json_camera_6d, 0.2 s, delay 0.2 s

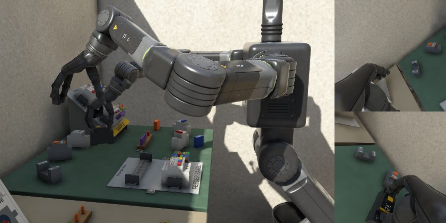R -246 55 1209, -1 97 24, -96 6 -28, 40, tips 15 18 125, 24 73 126, 6 73 125, -10 40 59, -21 40 54. L -229 -31 869, -1 97 23, 99 4 -16, 96, tips 15 12 123, 21 -106 124, 4 -106 125, -13 -107 122, -28 -104 102. Base. Camera 458, 1 -97 -23
{"right": {"position": [-0.246, 0.055, 1.209], "rotation": [0.289, 0.234, -0.928, -0.957, 0.065, -0.282], "gripper": 0.040, "thumb": [0.015, 0.018, 0.125], "index": [0.024, 0.073, 0.126], "middle": [0.006, 0.073, 0.125], "ring": [-0.010, 0.040, 0.059], "little": [-0.021, 0.040, 0.054]}, "left": {"position": [-0.229, -0.031, 0.869], "rotation": [0.162, -0.228, 0.960, 0.987, 0.044, -0.156], "gripper": 0.096, "thumb": [0.015, 0.012, 0.123], "index": [0.021, -0.106, 0.124], "middle": [0.004, -0.106, 0.125], "ring": [-0.013, -0.107, 0.122], "little": [-0.028, -0.104, 0.102]}, "base": [0.000, 0.000, 0.000]}

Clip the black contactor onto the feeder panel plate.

{"right": {"position": [-0.215, 0.052, 1.194], "rotation": [0.711, 0.171, -0.682, -0.703, 0.166, -0.691], "gripper": 0.025, "thumb": [0.017, 0.039, 0.120], "index": [0.023, 0.061, 0.123], "middle": [0.006, 0.064, 0.123], "ring": [-0.010, 0.041, 0.057], "little": [-0.021, 0.041, 0.052]}, "left": {"position": [-0.230, -0.031, 0.869], "rotation": [0.162, -0.229, 0.960, 0.987, 0.043, -0.157], "gripper": 0.096, "thumb": [0.015, 0.012, 0.123], "index": [0.021, -0.106, 0.124], "middle": [0.004, -0.106, 0.125], "ring": [-0.013, -0.107, 0.122], "little": [-0.028, -0.104, 0.102]}, "base": [0.000, 0.000, 0.000]}
